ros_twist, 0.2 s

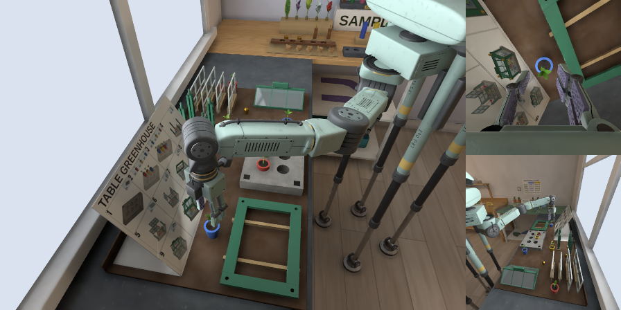R 865 201 123, 0 0 -100, -50 87 0, 51. Base. Camera 939 649 750, -22 -69 -69, -94 33 -2

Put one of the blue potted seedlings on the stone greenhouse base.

twist: {linear: {x: 0.002, y: 0.003, z: -0.013}, angular: {x: 0.00, y: -0.02, z: -0.02}}
gripper: {position: 0.051}
cmd_vel: {linear: {x: 0.000, y: 0.000}, angular: {z: 0.00}}
